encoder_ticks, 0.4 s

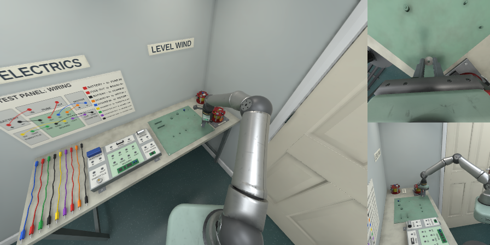R joints 19 56 34 78 -28 53 -66, 666 30 42, 1 10 -99, 100 -10 0, 21. Torso joints 530. Head 2 45. Camera 14 153 719, 70 3 -71, 4 -100 0
2266,2690,2432,2932,1734,2655,1292,21,530,2073,2564

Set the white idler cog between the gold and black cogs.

2259,2662,2376,2828,1801,2736,1471,0,530,2073,2564
